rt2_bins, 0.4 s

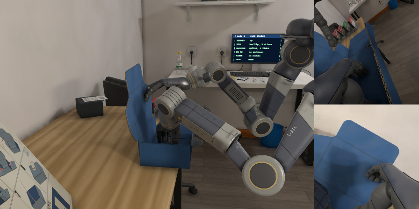R 567 -60 951, 50 23 -84, 85 4 52, 74, tips 15 2 125, 21 92 125, 4 91 125, -12 91 122, -28 93 107. L 501 34 817, 1 -1 -100, -19 98 -1, 74, tips 15 -2 124, 21 -91 126, 4 -91 125, -12 -93 122, -28 -93 107. Base. Camera 391 929 1238, 17 -95 -27, -98 -17 -1

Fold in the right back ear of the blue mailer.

0 126 128 129 128 128 128 57 128 128 128 128 128 128 127 127 128 128 128 128 128 128 128 128 128 128 128 128 128 52 128 128 128 128 128 128 128 127 128 128 128 128 128 128 128 128 128 128
